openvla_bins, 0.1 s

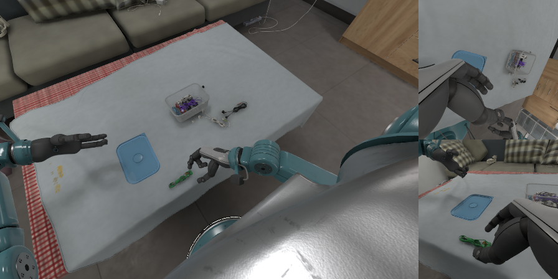R -44 105 489, -56 69 46, -60 -72 35, 23, tips 15 20 124, 15 73 125, 6 43 74. L -333 -6 445, 98 -21 -5, -7 -8 -99, 43, tips 15 -18 124, 21 -76 125, 4 -76 125. Camera 566, 0 -44 -90

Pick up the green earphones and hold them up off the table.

128 128 128 128 128 128 62 128 128 128 128 128 128 128 128 128 128 128 128 128 128 128 116 128 128 128 128 128 128 128 128 128
